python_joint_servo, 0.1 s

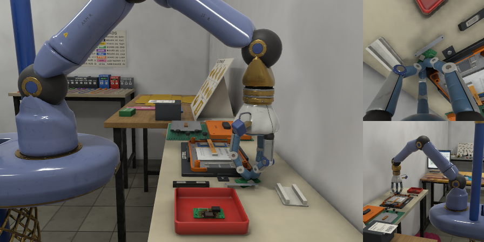R joints 3 39 -20 88 15 55 -142, 557 -152 822, 1 0 -100, -41 91 0, 2, tips 0 -3 144, 12 2 146, -12 4 147. Torso joints 425. Base. Camera 398 -673 1047, 1 98 -22, 100 -1 1
arm.servo_j([0.060, 0.678, -0.348, 1.536, 0.265, 0.966, -2.482])
arm.gripper.move(0.002)
arm.move_thumb(0.000, -0.003, 0.144)
arm.move_index(0.012, 0.002, 0.146)
arm.move_middle(-0.012, 0.004, 0.147)
torso.move(0.425)
base.move(0.000, 0.000, 0.000)

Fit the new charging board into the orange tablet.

arm.servo_j([0.054, 0.684, -0.357, 1.528, 0.272, 0.970, -2.438])
arm.gripper.move(0.000)
arm.move_thumb(0.000, 0.000, 0.143)
arm.move_index(0.000, -0.001, 0.140)
arm.move_middle(0.001, -0.001, 0.139)
